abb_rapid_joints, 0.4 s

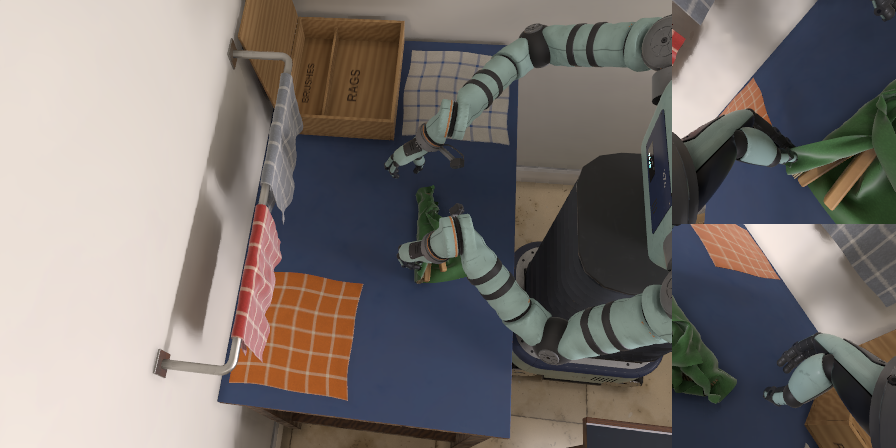R joints 51 36 -45 98 57 -87 69, 555 -104 66, -1 0 -100, 97 25 -1, 32, tips 13 17 105, 18 62 105, 4 62 105. L joints 37 12 -21 102 50 -124 80, 515 113 66, -14 -1 -99, -99 -8 14, 0, tips 12 -35 105, 17 -43 106, 3 -39 106. Torso joints 236. Base. Camera 519 560 1364, 13 -37 -92, -99 -12 -9
T_ROB_R: MoveAbsJ [51.0,36.3,-45.0,98.1,57.1,-86.7,68.6], vmax, fine, tool0;
T_ROB_R: g_MoveTo 32.0;
T_ROB_R: Set_thumb [12.8,17.0,104.6];
T_ROB_R: Set_index [17.8,61.8,105.2];
T_ROB_R: Set_middle [3.6,61.5,105.2];
T_ROB_L: MoveAbsJ [37.3,12.5,-20.7,102.3,49.9,-124.2,80.0], vmax, fine, tool0;
T_ROB_L: g_MoveTo 0.0;
T_ROB_L: Set_thumb [12.4,-34.9,105.3];
T_ROB_L: Set_index [17.1,-43.1,105.8];
T_ROB_L: Set_middle [2.7,-38.6,105.7];
Set_torso [235.9];
Set_base [0.0,0.0,0.0];

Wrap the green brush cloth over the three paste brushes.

T_ROB_R: MoveAbsJ [51.0,36.4,-45.0,98.1,57.1,-86.7,68.6], vmax, fine, tool0;
T_ROB_R: g_MoveTo 32.2;
T_ROB_R: Set_thumb [13.0,16.7,104.6];
T_ROB_R: Set_index [17.8,61.5,105.8];
T_ROB_R: Set_middle [3.6,61.3,105.8];
T_ROB_L: MoveAbsJ [44.6,12.9,-21.2,87.8,54.8,-120.8,78.4], vmax, fine, tool0;
T_ROB_L: Set_thumb [14.2,-52.5,98.5];
T_ROB_L: Set_index [16.4,-30.9,100.8];
T_ROB_L: Set_middle [3.9,-32.9,102.4];
Set_base [-0.1,-0.2,0.0];
